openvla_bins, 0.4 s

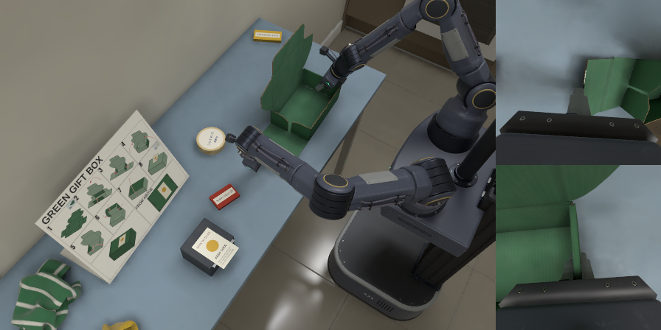R 271 -297 1665, -37 27 89, 54 -72 44, 9. L 49 -17 1478, 19 23 95, 49 -86 11, 0. Base. Camera 1284, 0 -53 -85

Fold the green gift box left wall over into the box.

128 128 128 128 128 128 11 138 104 118 153 141 120 0 128 128 128
